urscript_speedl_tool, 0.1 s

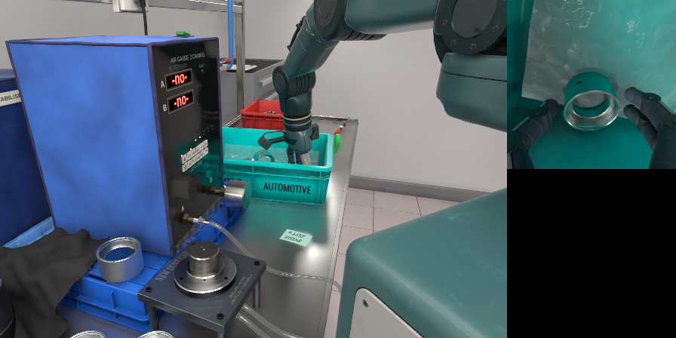R 113 323 723, 15 98 15, -22 -12 97, 62, tips 0 -39 122, 10 37 123, -10 38 123. Camera 1187, 0 39 92, 100 0 0

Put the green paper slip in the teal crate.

speedl(in_tool([-0.018, 0.003, -0.224, 0.01, 0.13, -0.53]), a=5)
rq_move(103)
set_thumb([0.000, 0.000, 0.000])
set_index([0.000, 0.000, 0.000])
set_middle([0.000, 0.000, 0.000])
